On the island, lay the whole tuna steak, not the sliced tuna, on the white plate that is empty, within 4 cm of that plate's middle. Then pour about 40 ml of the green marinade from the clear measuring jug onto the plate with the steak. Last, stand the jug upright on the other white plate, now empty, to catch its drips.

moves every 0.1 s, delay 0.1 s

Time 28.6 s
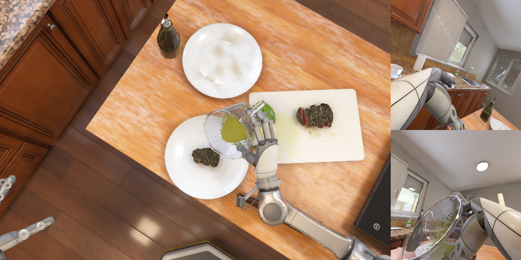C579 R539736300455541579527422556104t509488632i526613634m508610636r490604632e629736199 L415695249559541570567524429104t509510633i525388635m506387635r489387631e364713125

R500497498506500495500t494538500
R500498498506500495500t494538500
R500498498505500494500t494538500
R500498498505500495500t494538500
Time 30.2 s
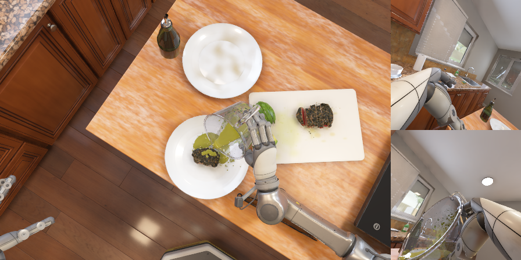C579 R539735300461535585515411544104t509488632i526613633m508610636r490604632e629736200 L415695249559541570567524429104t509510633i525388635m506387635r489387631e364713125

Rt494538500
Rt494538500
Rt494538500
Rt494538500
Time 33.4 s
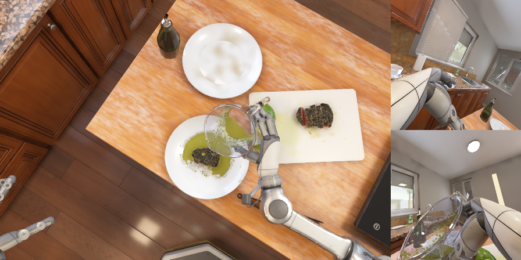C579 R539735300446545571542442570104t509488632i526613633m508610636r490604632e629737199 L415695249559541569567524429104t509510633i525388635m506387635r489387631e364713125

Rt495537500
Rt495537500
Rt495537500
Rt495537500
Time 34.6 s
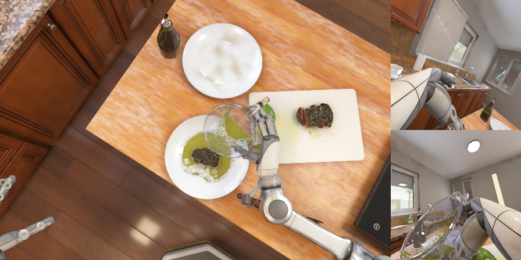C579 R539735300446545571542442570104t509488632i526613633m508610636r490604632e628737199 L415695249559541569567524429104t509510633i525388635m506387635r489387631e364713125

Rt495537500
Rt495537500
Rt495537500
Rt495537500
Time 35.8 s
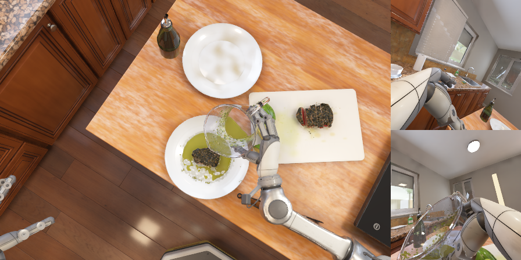C579 R539735300446545571542442570104t509488632i526613633m508610636r490604632e628737199 L415695249559541569567524429104t509510633i525388635m506387635r489387631e364713125

Rt495537500
Rt495537500
Rt495537500
Rt495537500
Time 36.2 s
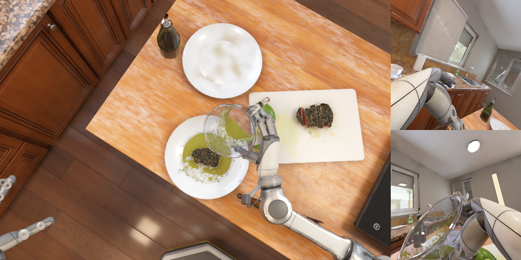C579 R539735300446545571542442570104t509488632i526613633m508610636r489604632e628737199 L415695249559541569567524429104t509510633i525388635m506387635r489387631e364713125

Rt495537500
Rt494537500
Rt494537500
Rt494537500
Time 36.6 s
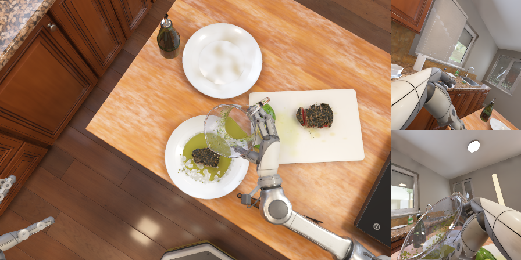C579 R539735300446545571542442570104t509488632i526613633m508610636r489604632e628737199 L415695249559541569567524429104t509510633i525388635m506387635r489387631e364713125

Rt494537500
Rt494537500
Rt494537500
Rt494537500
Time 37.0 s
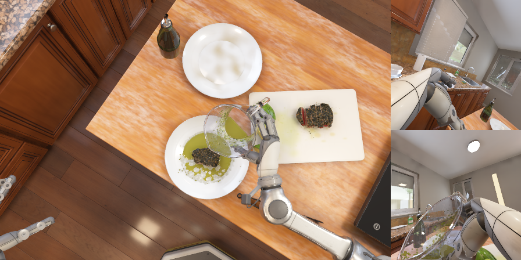C579 R539735300446545571542442570104t509488632i526613633m508610636r489604632e628737199 L415695249559541569567524429104t509510633i525388635m506387635r489387631e364713125

Rt494537500
Rt494537500
Rt494537500
Rt494537500
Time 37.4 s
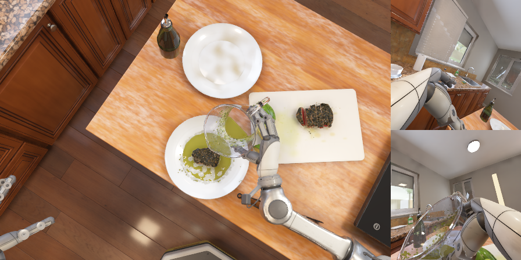C579 R539735300446545571542442570104t509488632i526613633m508610636r489604632e628737199 L415695249559541569567524429104t509510633i525388635m506387635r489387631e364713125

Rt494537500
Rt494537500
Rt494537500
Rt494537500
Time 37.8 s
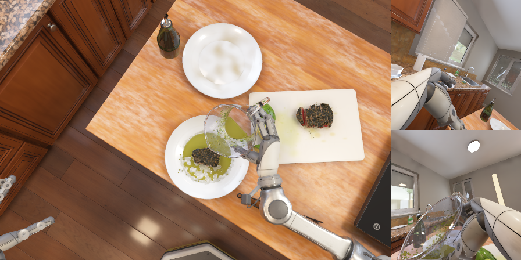C579 R539735300446545571542442570104t509488632i526613633m508610636r489604632e628737199 L415695249559541569567524429104t509510633i525388635m506387635r489387631e364713125

Rt494537500
Rt494537500
Rt494537500
R500498499500500501500t494537500
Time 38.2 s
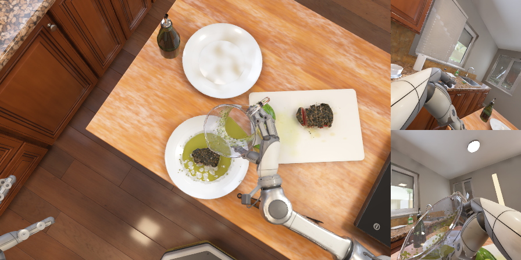C579 R539735300446545571542442570104t509488632i526613633m508610636r489604632e628737199 L415695249559541569567524429104t509510633i525388635m506387635r489387631e364713125

R501498499497500504500t494537500
R501498499494500508500t494537500e500497502
R502498499491500511500t494537500
R502498499489500513500t494537500
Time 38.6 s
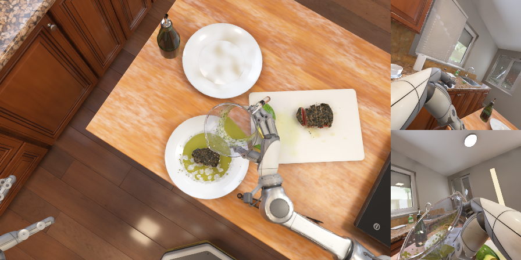C579 R539735300442545568546450573104t509488632i526613633m508610636r489604632e628737199 L415695249559541570567524429104t509510633i525388635m506387635r489387631e364713125

R502498499488500513500t494537500
R502498500488500513500t494537500
R501498504488501514500t494537500e500496507
R500498510489502514500t494537500e497496512
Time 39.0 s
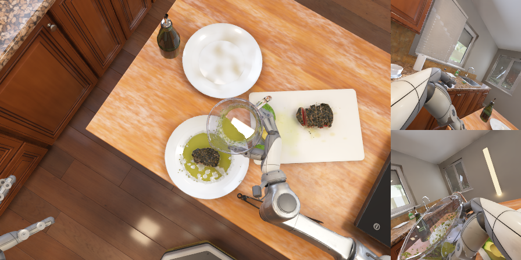C579 R539736300433545559554474580104t509488632i526613633m507610636r489604632e629736199 L415695249559541570567524429104t509510633i525388635m506387635r489387631e364713125

R497498525490503512500t494537500e488497520
R495499540491504511500t494537500e479498528
R493499547492504510500t494537500e474497532
R493500548493504509500t494537500e473497532
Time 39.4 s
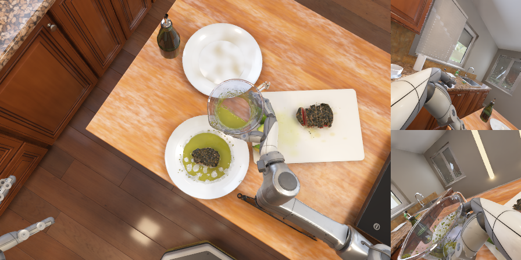C579 R537736313428541556560497580104t509489632i526613633m507610636r489604632e625735207 L415695249559541570567524429104t509510633i525388635m506387635r489387631e364713125

R493500547495505507500t494537500r501495501e471496531
R495502546496505506500t494537500
R496504546498505503500t494537500
R497507545500504501500t494537500r500495501e466497525
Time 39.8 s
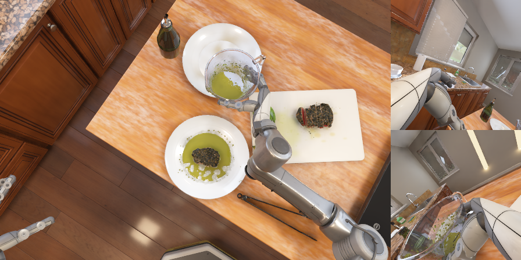C579 R534738334427538556564510576104t509489632i526613633m507610636r490605632e613733220 L415695249559541570567524429104t509510633i525388635m506387635r489387631e364713125

R497508543501504499500t494537500e466495524
R498509541501504499500t494537500r501496501e465496522
R499512534501504499500t494537500e465498518
R499515526t494537500e468500513
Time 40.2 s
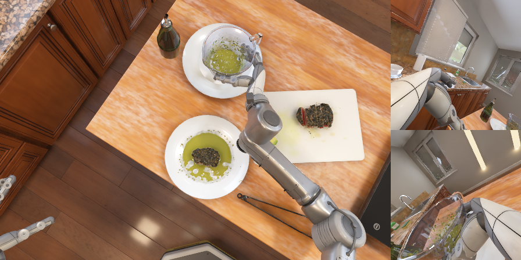C579 R532742353430538560568510573104t509489632i526614633m507611636r490605632e599731229 L415695249559541570567524429104t509510633i525388635m506387635r489387631e364713125

R500518515501502499500t494537500e474504506
R501520506t494537500e481507501
R502518501t494537500e486507499
R501514499t494537500e488506499
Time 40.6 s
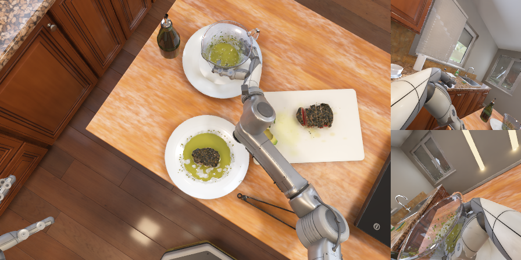C579 R532751359431538561569509572104t509489632i526614633m507611636r490605632e590733232 L415695249559541570567524429104t509510633i525388635m506387635r489387631e364713124

R501510498t494537500e490505499
R501509498t494537500e492504499
R501506498t494537500
R501504498t494537500
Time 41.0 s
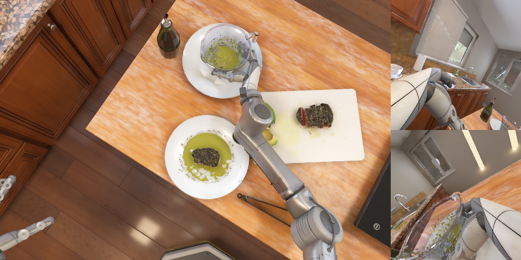C579 R532757359431538562569509572104t509489632i526614633m507611636r490605632e587735231 L415695249559541570567524429104t509510633i525388635m506387635r489387631e364713124

R501500498t494537500
Rt494537500
Rt494537500
Rt494537500
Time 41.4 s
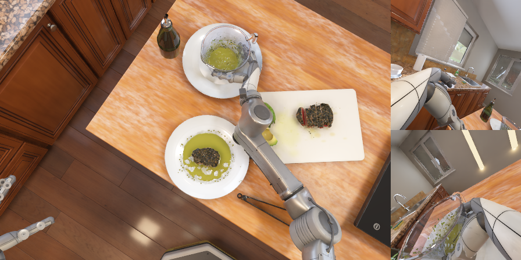C579 R532758359431538562569509571104t509489632i526614633m507611636r490605632e586736230 L415695249559541569567524429104t509510633i525388635m506387635r489387631e364713125

Rt494537500
Rt494537500
Rt494537500
Rt494537500
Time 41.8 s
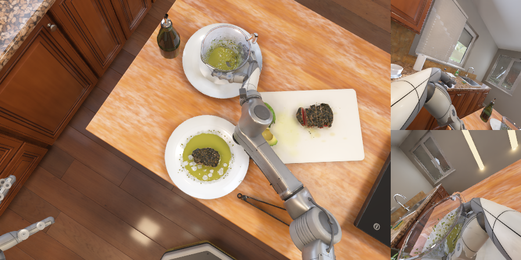C579 R532758359431539562569509571104t509489632i526614633m507611636r490605632e586736230 L415695249559541569567524429104t509510633i525388635m506387635r489387631e364713125

Rt494537500
Rt494537500
R501497498t494537500
Rt494537500
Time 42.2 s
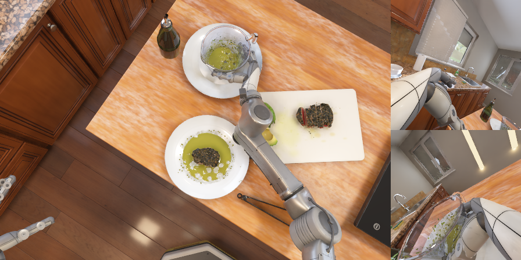C579 R532758359431539562569509571104t509489632i526614633m507611636r490605632e586736230 L415695249559541569567524429104t509510633i525388635m506387635r489387631e364713125

Rt494537500
R501497499t494537500
Rt494537500
Rt494537500
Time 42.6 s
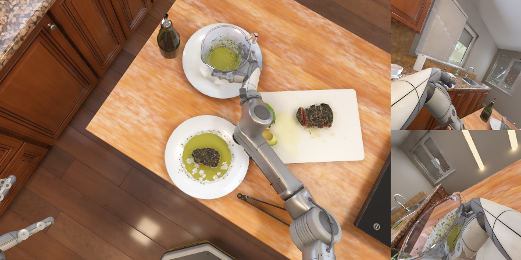C579 R532757359431539562569509571104t509489632i526614633m507611636r490605632e586736230 L415695249559541569567524429104t509510633i525388635m506387635r489387631e364713125

R501498498t495530501i499468504m499479500r500497500
Rt498511502i500488503m500490501r500499500
Rt500499500i500499500m500499500r500500501
Ri500499500m500499500r500500501
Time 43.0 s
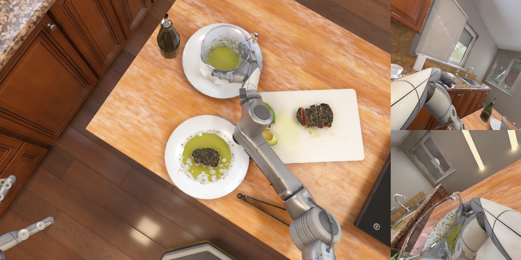C579 R532758359431539562569509571104t509489632i526616632m508613635r489606632e586736230 L415695249559541569567524429104t509510633i525388635m506387635r489387631e364713125

Rt500499500i500499500m500499500
Rm500500499r500501500
Rt500500501i500501499m500502499r501503500
Rt500497498i500507495m500506496r500509497
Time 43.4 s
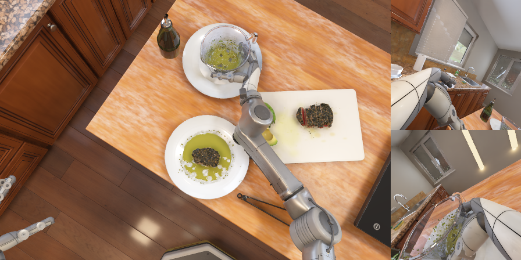C579 R532757359431538562569509571104t508484631i525617632m507614635r489608633e586736230 L415695249559540570567524429104t509510633i525388635m506387635r489387631e364713125

Rt499492494i500512491m500510493r500511495
Rt499488493i500516489m499511493r499513492
Rt499488493i500512492m499510494r499514491
R506496495t499487493i500507495m499507495r500509494
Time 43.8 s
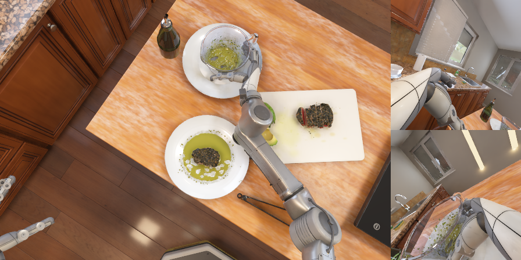C579 R532757359431538562569509572104t507473624i525632621m507625627r489621626e586736230 L415695249559540570567524429104t509510633i525388635m506387635r489387631e364713125

R512492489t499495498i500502498m500504497r500507495
R519488483t500501501i500499500
R522484479t500502502i500498502
R525480477500500501500t500503502i500498503e537493489
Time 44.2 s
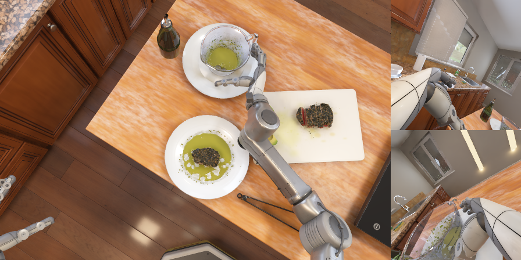C579 R537754354432538562570509571104t506467622i525635619m506630624r489631620e593736228 L415695249560540569567524429104t509510633i525388635m506387635r489387631e364713125

R526477477i500498503e539489489
R524477479i500497502e535489490
R521479481499499500500i500497502e529490491
R518482484e524490492
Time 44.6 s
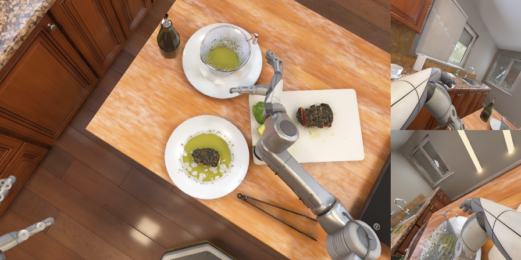C579 R547745345431538562570510571104t506470624i525632622m506630624r489631619e609733222 L415695249559540569567524429104t509510633i525388635m506387635r489387631e364713125

R515484486e519491493
R510490491e511495496
Re503498500
R500499499
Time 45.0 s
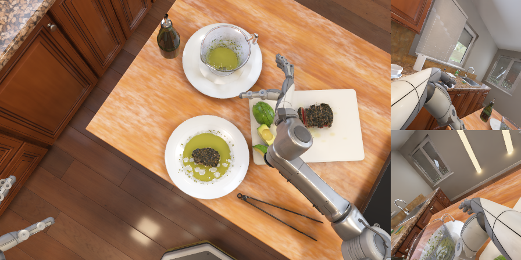C579 R553740341431538561569510571104t506470624i525630623m506630624r489631619e618730219 L415695249559540570567524429104t509510633i525388635m506387635r489387631e364713125

hold
hold
hold
hold
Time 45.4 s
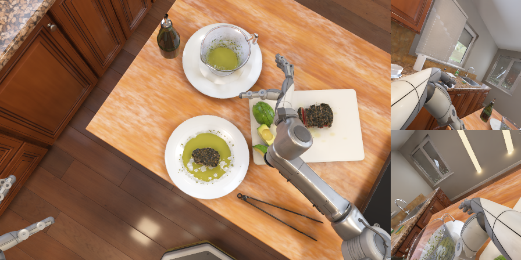C579 R552740341431538561569510572104t506470624i525630623m506630624r489631619e618730219 L415695249559541569567524429104t509510633i525388635m506387635r489387631e364713125

hold
hold
hold
hold
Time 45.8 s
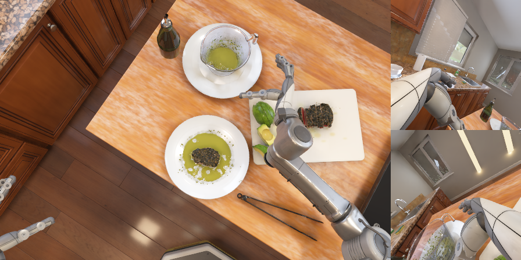C579 R552740341431538561569510572104t506470624i525630623m506630624r489631619e618730219 L415695249559541570567524429104t509510633i525388635m506387635r489387631e364713125

hold
hold
hold
hold
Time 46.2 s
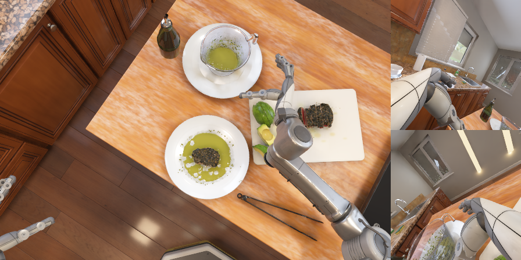C579 R552740341431538561569510572104t506470624i525630623m506630624r489631619e618730219 L415695249559541570567524429104t509510633i525388635m506387635r489387631e364713125

hold
hold
hold
hold
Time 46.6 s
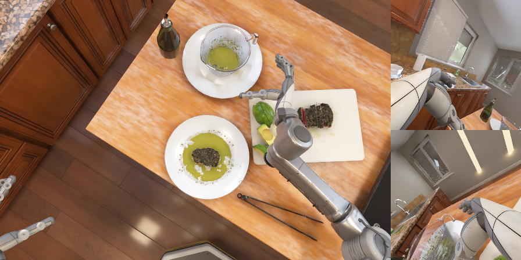C579 R552740341431538561569510572104t506470624i525630623m506630624r489631619e618730219 L415695249559541570567524429104t509510633i525388635m506387635r489387631e364713125

hold
hold
hold
hold
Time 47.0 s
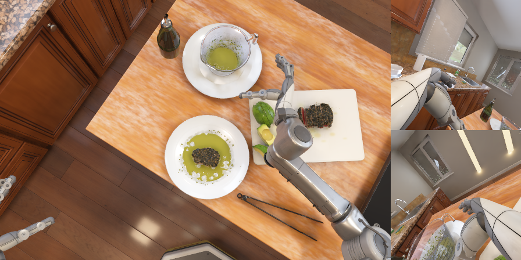C579 R552740341431538561569510572104t506470624i525630623m506630624r489631619e618730219 L415695249559541570567524429104t509510633i525388635m506387635r489387631e364713125

hold
hold
hold
hold
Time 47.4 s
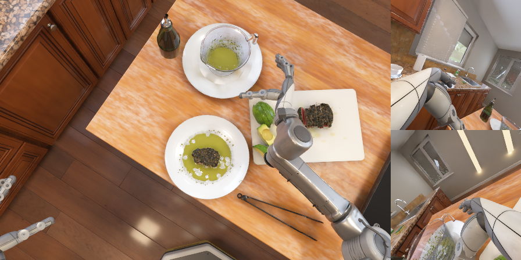C579 R552740341431538561569510572104t506470624i525630623m506630624r489631619e618730219 L415695249559541570567524429104t509510633i525388635m506387635r489387631e364713125

hold
hold
hold
hold
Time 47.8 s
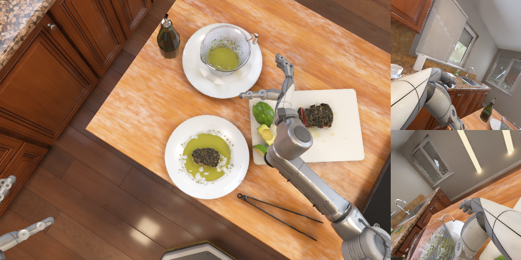C579 R552740341431538561569510572104t506470624i525630623m506630624r489631619e618730219 L415695249559541570567524429104t509510633i525388635m506387635r489387631e364713125

done
